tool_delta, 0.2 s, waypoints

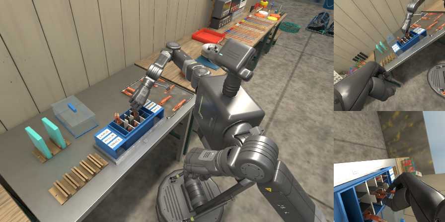R -116 724 781, -47 88 7, -15 -1 -99, 5, tips 15 32 124, 16 59 125, 7 44 67, -10 42 60, -21 41 54. L 126 516 294, 0 100 0, 83 0 -56, 9, tips 15 -30 124, 16 -65 126, 6 -43 74, -10 -40 66, -21 -40 59. Base. Camera 1753, 5 68 73, 100 -7 0

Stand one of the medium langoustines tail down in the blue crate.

R491500486500500500495t501505498i501495498m500500500r500500500l500500500 L500500500500500500501t500500500i501500500m500500500r500499500l500500499 B500500500
